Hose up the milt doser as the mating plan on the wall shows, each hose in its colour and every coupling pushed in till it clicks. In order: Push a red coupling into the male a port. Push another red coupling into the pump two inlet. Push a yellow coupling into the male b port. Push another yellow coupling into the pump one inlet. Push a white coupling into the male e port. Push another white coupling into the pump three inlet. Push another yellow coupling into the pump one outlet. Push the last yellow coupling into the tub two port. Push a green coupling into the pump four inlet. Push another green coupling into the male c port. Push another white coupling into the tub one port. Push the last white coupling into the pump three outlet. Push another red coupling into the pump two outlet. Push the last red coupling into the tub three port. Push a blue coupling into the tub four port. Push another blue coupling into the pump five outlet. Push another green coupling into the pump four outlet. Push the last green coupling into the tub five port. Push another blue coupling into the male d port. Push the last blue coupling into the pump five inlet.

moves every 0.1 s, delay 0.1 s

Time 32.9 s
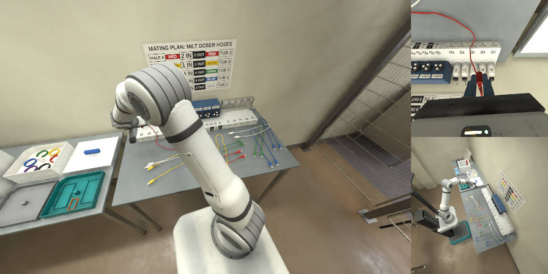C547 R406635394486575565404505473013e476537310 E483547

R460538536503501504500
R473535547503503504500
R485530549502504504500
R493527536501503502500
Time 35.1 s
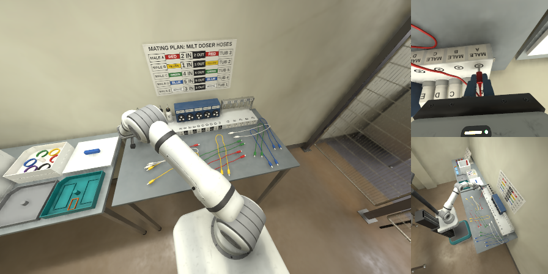C547 R387669417484571569403500478013e455572330 E483547

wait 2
R500500500
R499501500
R499503500
R500505500
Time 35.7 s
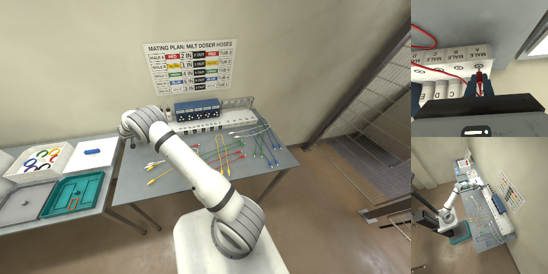C547 R387669417484571569403500477013e455572330 E483547

R501506500
R501507500
R500506499
R500507500499500499500
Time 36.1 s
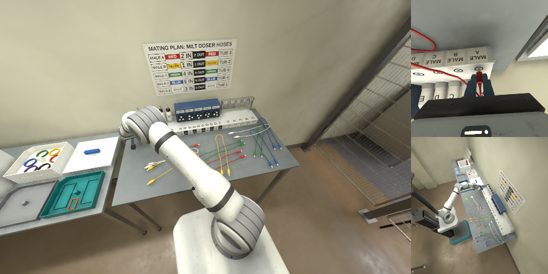C547 R387671417484570569403500477013e454574330 E483547

R500507500
hold
hold
R501507500
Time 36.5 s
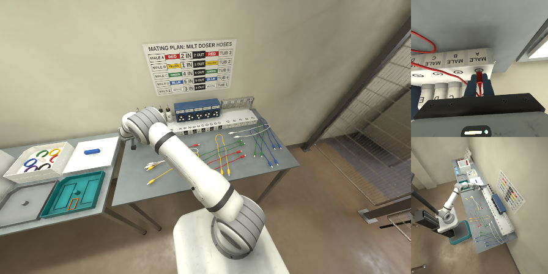C547 R387672417484571569403500478013e454574330 E483547

R501510499
R501512499498500499500
R501515499
R501516499497500498500
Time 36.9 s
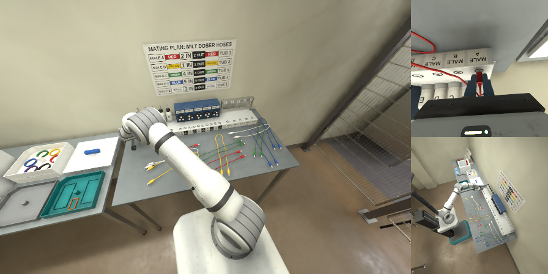C547 R387672417484570570403500477013e454575331 E483547

R501516499
hold
hold
R501508500498500500500
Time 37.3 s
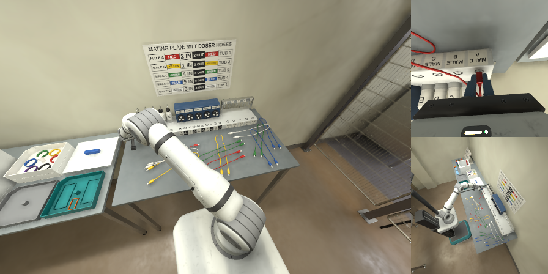C547 R386673418485570570403501478013e453575331 E483547

R500502500499500501500
R500501500
hold
hold
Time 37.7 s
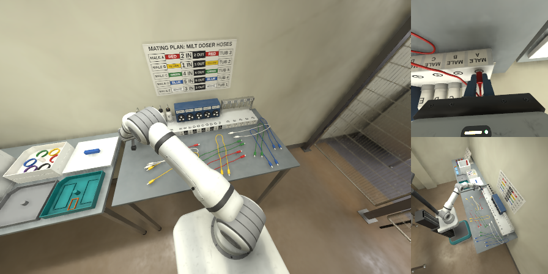C547 R387673417484570569403500478013e454574330 E483547

R500500500
R500500500500500500510
R500500500500500500507
hold
hold
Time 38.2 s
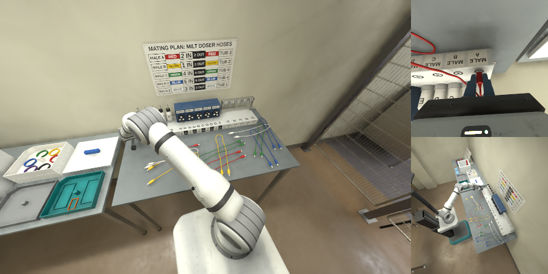C547 R387673417484571569403500478019e454574330 E483547

R500499500
R500497500
R500495500
hold
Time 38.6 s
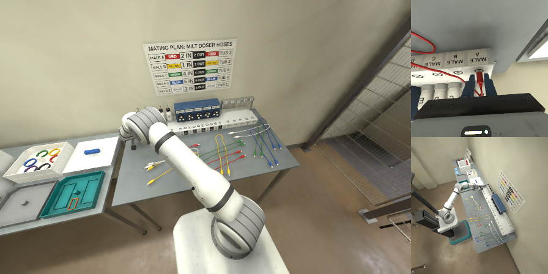C547 R387672417484571569403500478020e454574330 E483547

hold
R500499500
R500499500500500500480
hold
hold
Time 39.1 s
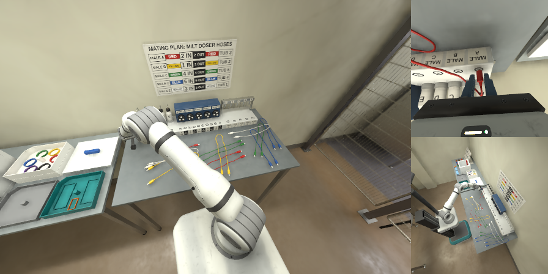C547 R387671417484571569403500478020e454574330 E483547

hold
hold
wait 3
R501504499
R501508499499500499500
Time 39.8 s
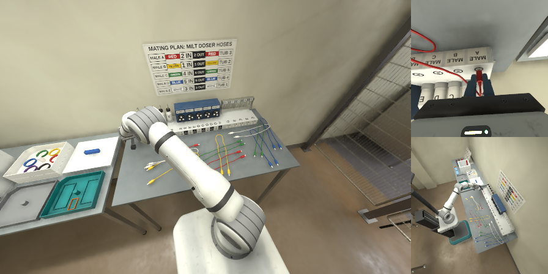C547 R387671417484571569403500478013e454574330 E483547

R501511499
R501514499497500498500
R502515499
R502515499
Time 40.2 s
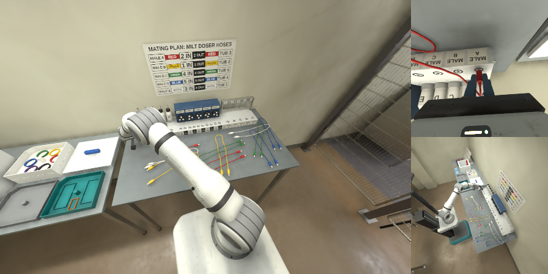C547 R387672417485571569403501478013e454575331 E483547

hold
hold
R501504499499500500500
R500498500500500501500
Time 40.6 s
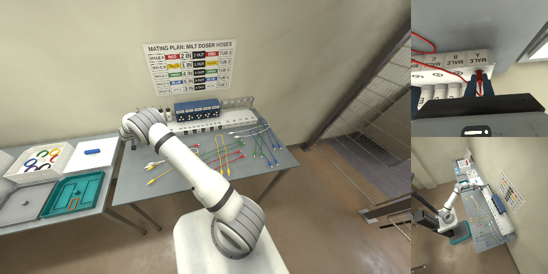C547 R387673417484571569403500478013e454575331 E483547

R500496500
hold
hold
hold
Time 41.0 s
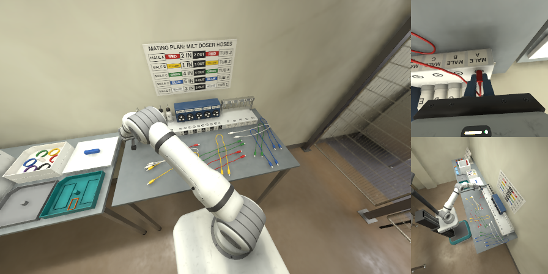C547 R387673417484571568403500478013e455574330 E483547

hold
hold
R500495500
hold
R500495500
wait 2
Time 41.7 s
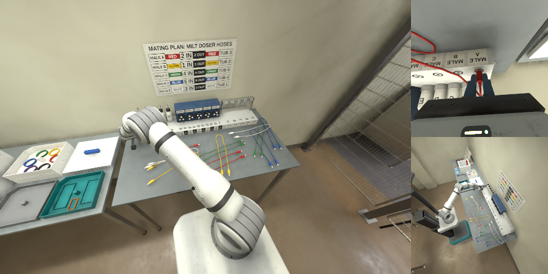C547 R387672417484571568403500478013e455574330 E483547

hold
R500494500
R500491500
R500489500
R500490499
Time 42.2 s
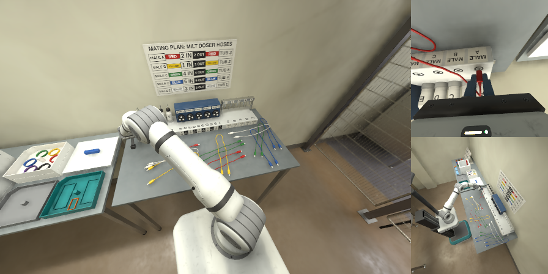C547 R387671417484571568403500478013e455573330 E483547

R501496499
hold
R501502500
R500507500
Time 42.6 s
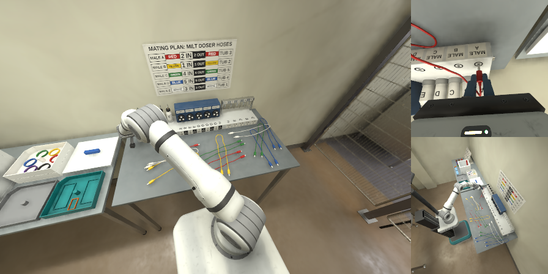C547 R387668417484570569403500477013e455571329 E483547

R500509500
R500509499
R501507499
R500507499499500499500
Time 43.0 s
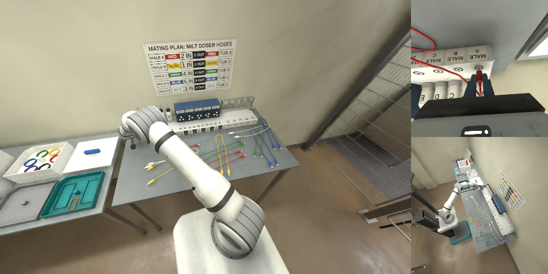C547 R387670417484570569403500478013e455573330 E483547

R500507499
hold
hold
R501507499
R501510499498500499500
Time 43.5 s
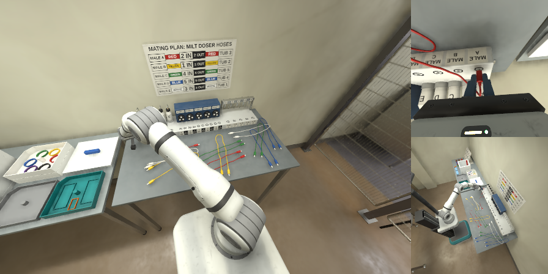C547 R387671417484570569403500478013e454574330 E483547

R501512499
R501514499
R502515498
R502515498497499498500
